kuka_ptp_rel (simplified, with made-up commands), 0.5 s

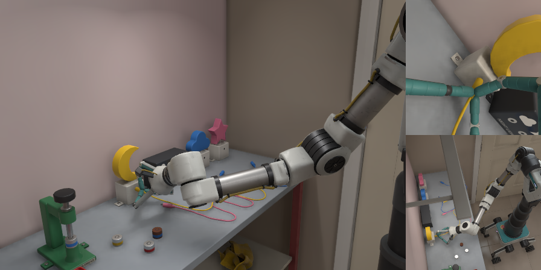R joints 29 -1 -52 62 -35 -60 142, 748 -9 36, 82 -20 -53, 3 -92 39, 3, tips 0 -5 166, 7 4 164, -9 7 169. Torso joints 471. Base. Camera 36 719 520, 52 -81 -29, -85 -53 -2

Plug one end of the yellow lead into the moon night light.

PTP_REL {A1 0.86, A2 -0.37, A3 0.18, A4 -1.74, A5 0.23, A6 0.95, A7 0.23}
GRIP(0.0)
